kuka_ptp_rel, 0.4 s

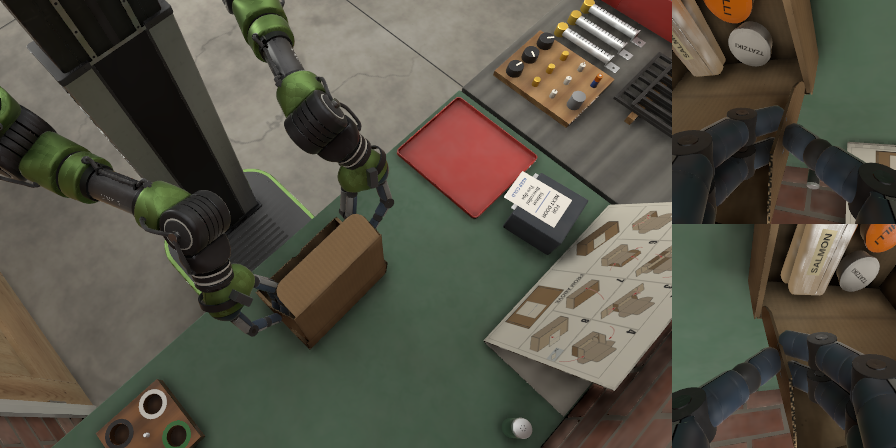R joints -21 -14 111 -34 -72 -72, 481 -110 162, 45 32 -83, -34 92 16, 0, tips 0 -9 145, 12 5 145, -12 4 147. L joints -20 -14 111 -34 -72 -71, 478 118 161, 46 -31 -84, 33 93 -16, 0, tips 0 7 144, 12 -7 146, -12 -7 146. Torso joints 836. Base. Camera 702 -137 989, -30 24 -92, 69 72 -4

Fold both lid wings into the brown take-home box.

R: PTP_REL {A1 -9.57, A2 -5.36, A3 -3.45, A4 -10.42, A5 2.87, A6 31.63}
R: SET_middle({middle_x 0.0, middle_y -0.9, middle_z 0.0})
L: PTP_REL {A1 -9.52, A2 -5.66, A3 -3.35, A4 -10.52, A5 3.54, A6 32.02}
L: GRIP(0.6)
